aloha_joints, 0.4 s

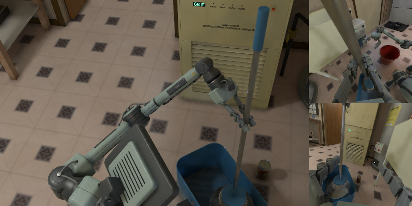R joints -25 25 71 117 115 -76 129, 370 -482 680, 89 44 -7, 44 -90 -2, 116. L joints 90 -13 -37 57 -85 91 -37, 514 -271 893, -27 -78 -56, -94 33 0, 17. Torso joints 40. Camera -236 -427 1898, 53 37 -76, 49 -87 -9
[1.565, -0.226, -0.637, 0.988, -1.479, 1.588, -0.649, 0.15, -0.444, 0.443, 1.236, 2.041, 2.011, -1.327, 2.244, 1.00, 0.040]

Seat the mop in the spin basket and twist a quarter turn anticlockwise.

[1.570, -0.230, -0.648, 0.982, -1.470, 1.587, -0.657, 0.00, -0.444, 0.440, 1.236, 2.040, 2.012, -1.327, 2.240, 1.00, 0.042]
